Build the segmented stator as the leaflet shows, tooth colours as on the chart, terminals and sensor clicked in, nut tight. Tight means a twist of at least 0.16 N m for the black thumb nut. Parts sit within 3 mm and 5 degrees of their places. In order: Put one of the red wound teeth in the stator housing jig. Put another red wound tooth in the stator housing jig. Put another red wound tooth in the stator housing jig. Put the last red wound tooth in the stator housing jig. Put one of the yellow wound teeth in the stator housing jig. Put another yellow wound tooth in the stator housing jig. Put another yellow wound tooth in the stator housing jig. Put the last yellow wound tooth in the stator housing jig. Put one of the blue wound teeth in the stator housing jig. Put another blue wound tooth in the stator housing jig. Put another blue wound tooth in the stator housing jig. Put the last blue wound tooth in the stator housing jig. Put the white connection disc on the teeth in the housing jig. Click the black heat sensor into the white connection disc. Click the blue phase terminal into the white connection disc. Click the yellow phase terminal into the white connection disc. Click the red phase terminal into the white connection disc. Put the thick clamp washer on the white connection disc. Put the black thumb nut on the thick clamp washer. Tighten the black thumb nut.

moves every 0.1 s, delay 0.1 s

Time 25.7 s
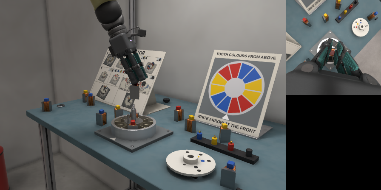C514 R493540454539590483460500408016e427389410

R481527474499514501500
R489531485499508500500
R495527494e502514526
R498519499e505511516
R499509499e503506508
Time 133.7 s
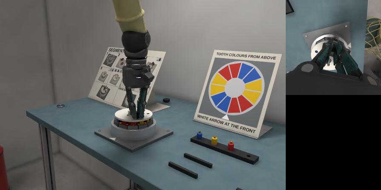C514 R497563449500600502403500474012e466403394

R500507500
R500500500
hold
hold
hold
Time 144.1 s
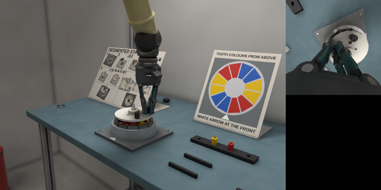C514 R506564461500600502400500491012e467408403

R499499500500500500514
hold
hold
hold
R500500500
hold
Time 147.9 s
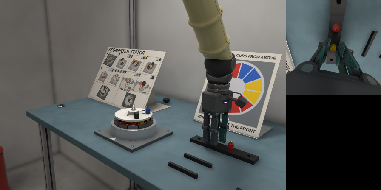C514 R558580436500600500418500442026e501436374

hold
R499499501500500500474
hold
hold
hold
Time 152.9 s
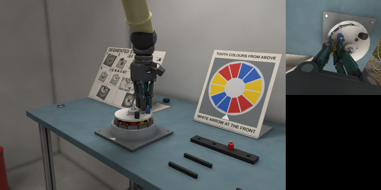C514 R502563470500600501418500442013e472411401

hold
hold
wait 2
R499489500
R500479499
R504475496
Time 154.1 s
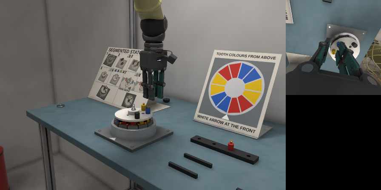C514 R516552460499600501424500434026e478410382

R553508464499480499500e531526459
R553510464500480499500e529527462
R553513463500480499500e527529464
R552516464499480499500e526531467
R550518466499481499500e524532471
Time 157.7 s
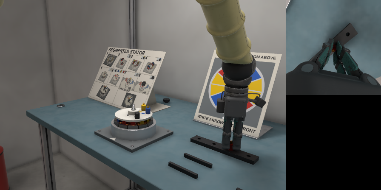C514 R568579426500600501474500403012e506445356

R492478505
R481474512e490481500
R469471520e486475504
R460471527e483471510
R454473530e482471514
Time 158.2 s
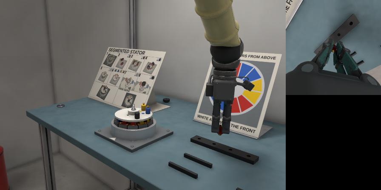C514 R556566434501600501474501403012e500433357

R452475532e482473516
R451478532e482475517
R451480532e481476519
R450482533e481478521
R449484534e481479523
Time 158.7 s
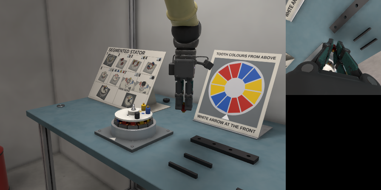C514 R530554450501600500474501403012e489419367

R448488533e481481525
R449491534e481484527
R451496533e483488529
R454502531e485491531
R461510526e489496530
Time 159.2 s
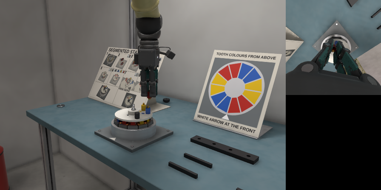C514 R502551467501600500474500403012e478410383

R471517519e494502527
R482520512e499506521
R492518505e502507514
R498512502e503505507
R500506500e502503503
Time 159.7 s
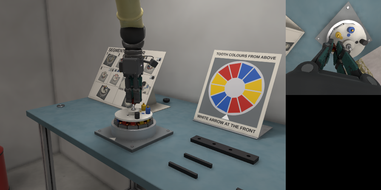C514 R494560473500600500474500403012e477412394

Re501501501
hold
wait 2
R499501500
R499503500
R499505500
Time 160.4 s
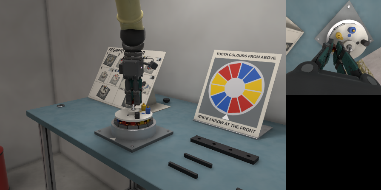C514 R493561473500600500474500403012e477413395

R500505500
R500505500
R499505500
R499505500
R500506500
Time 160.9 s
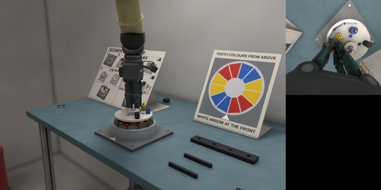C514 R493564473500600500474500403012e477414397

R500506501
R500507500
R500500500
hold
hold
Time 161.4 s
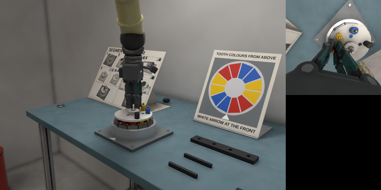C514 R493564473500600500474500403012e477414397

hold
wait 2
R500499500
R500498500
hold
hold
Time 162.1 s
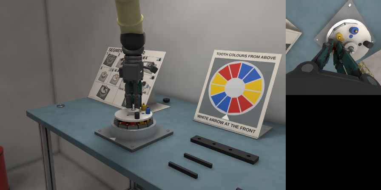C514 R493563473500600500474500403012e477414397

hold
R499499501499500500514
R499499501499500500507
R500499500
hold
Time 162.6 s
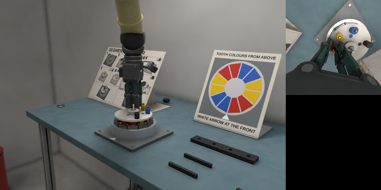C514 R493563473500600500474500403019e477414397

R500495500
R499488500
R499483500
R499484500
R500490500
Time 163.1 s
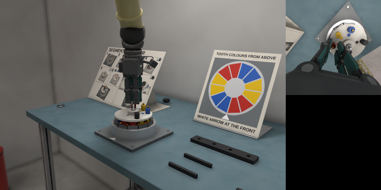C514 R493557473500600500474500403019e475411394

hold
R500499500
hold
hold
R494495505500500500529e499499499
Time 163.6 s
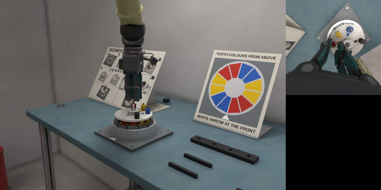C514 R493556473500600500474500403019e475410393

R486490511
R473490521
R461494531500499500500e482494527
R454500537e480497534
R452503539500499500500e478499538
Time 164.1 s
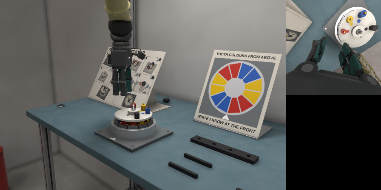C514 R477553485500600500475500403048e467408403

R451505538501499500500e477501539
R451506538501499500500e476503539
R451508539e475505539
R451509539500498501500e475508539
R451510538e474509538
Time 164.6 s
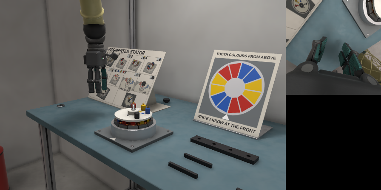C514 R451557506500600499477499403048e452410425

R451510538501499500500e473510537
R452511538501499500500e473512537
R452513538501498500500e473515536
R452514538e472517536
R453515537501499501500
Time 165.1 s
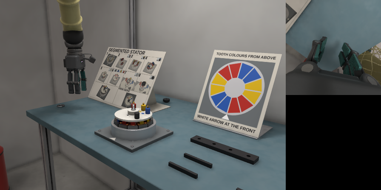C514 R424564526501600500480500402048e437417446

R456516535
R460517532500499500500e482524529
R467517527e498527522
R475517521e509527517
R485515512e514523511
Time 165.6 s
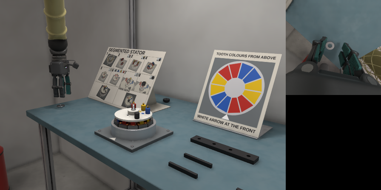C514 R404573542500600499481499402048e430430460

R493513506e515518506
R497508502e510511503
R499503500
R500500500
hold
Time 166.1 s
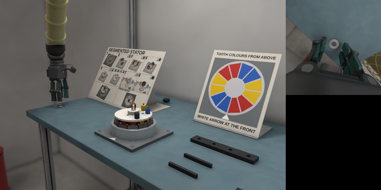C514 R402576543500600500481500402048e434436462

hold
hold
hold
R500500499
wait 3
R500507498
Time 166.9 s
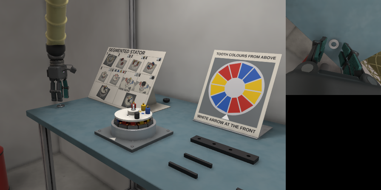C514 R402576543500600500481500402048e434435462

R499513498
R499517498e507512505
R500516499501500500500e515516503
R501512500
R500508500
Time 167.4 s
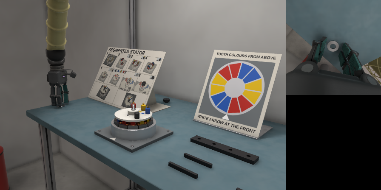C514 R402584542500600500481500402048e437441464

R499503500
hold
hold
R500501500500500500460
R500501500500500500460
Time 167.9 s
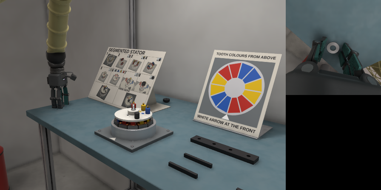C514 R402585542500600500481500402048e437442465

R500501501500500500460
R500501501500500500490
R500500500500500500490
R501493498501500500490
R505485495
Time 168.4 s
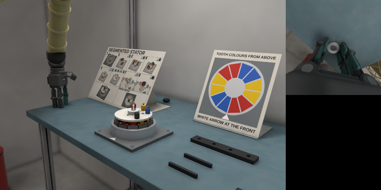C514 R402585542500600500481500402035e437441464

R515478486500499500500e515483482
R526476476e524480474
R536477468499497500500e530477467
R541478463499496500500e533477462
R543480460499495500500e534479458
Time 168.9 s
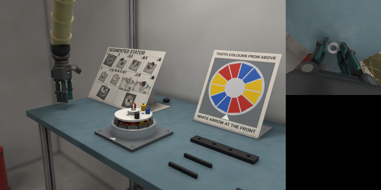C514 R415573531500600501484501401035e450429449

R544481459499494500500e534482456
R545482459499494500500e534484454
R545483459499494500500e533486453
R545485459499494500500e531489452
R545485458499494500500e530491450
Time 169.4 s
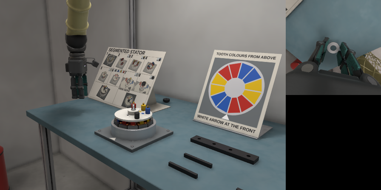C514 R439563510500600501495501400035e468421424

R545486458500494499500e529493448
R546487458500494499500e527495447
R546488458499494500500e525498447
R546488458499494500500e524501445
R546490458499494499500e522503445
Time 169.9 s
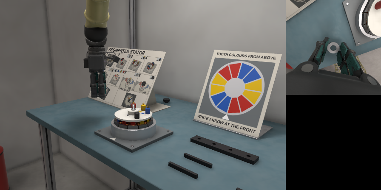C514 R463556487499600501506501400035e483419395

R546491458499494499500e519505446
R544493460499495499500e516506449
R540495464499496500500e513507454
R534499469e510507464
R528502475499499499500e507507473
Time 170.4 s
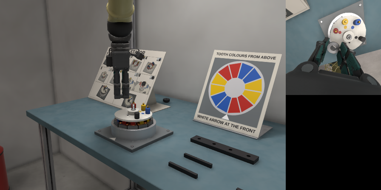C514 R486552467499600501515501401035e492423368

R519505484
R511508491
R505506497
R501503500
hold
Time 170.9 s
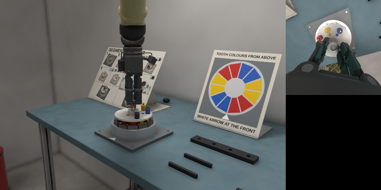C514 R494555460500600501516501401035e494425364

hold
hold
R500500500
R500502500
R499504500
R499505500
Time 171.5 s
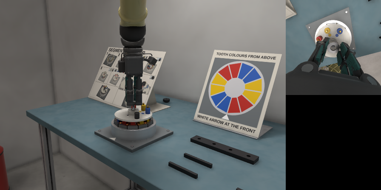C514 R494556460500600500516500401035e494425365

R499506500
R499506500
R499505500
R500505501
R500506501e503505502
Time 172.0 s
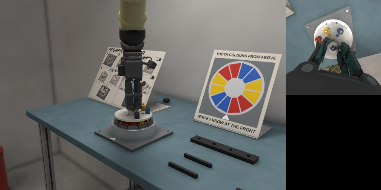C514 R494559460500600500516500401035e494426367

R500506500e504505502
R500505500e502503502
R499505500
R499505500
hold
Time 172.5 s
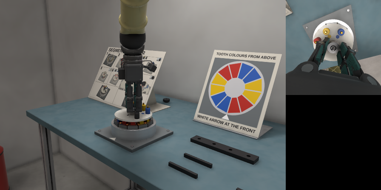C514 R494562460500600501516500401035e495427368

R500500500
hold
hold
R499500500
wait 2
R499500500499500500515
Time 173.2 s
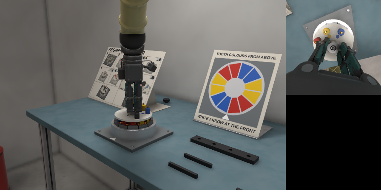C514 R494562460500600501516500401035e495427368

R499500500499500500511
hold
hold
hold
hold
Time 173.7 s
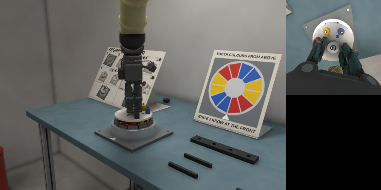C514 R494562460500600500516500401046e495427368

R500491500
R501483501
R505482504
R512488508500499500500e502503497
R526493518500495499500e507509505
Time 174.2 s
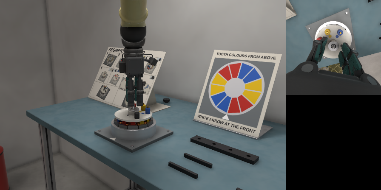C514 R496555462500600500517500401046e494425366

R538496528501491496500e508512515
R543499537502483493500e508514522
R543500542504475490500e509516523
R542501545506470488500e509517520
R539503545507467488500e510520516
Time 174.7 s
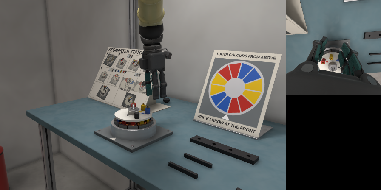C514 R518554482512599507550501414046e499434376

R536506546509466488500e513525512
R534507548511466489500e516530508
R530508548512466491500e519537505
R526509549513467492500e521545503
R521511549513468494500e521551503
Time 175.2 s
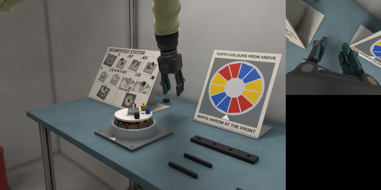C514 R535558508514593535592501460046e508452381

R517511547513469496500e520557504
R512511546513471497500e517560506
R508511544513473498500e513561510
R503511543513474500500e509562516
R500511542512474501500e504563521
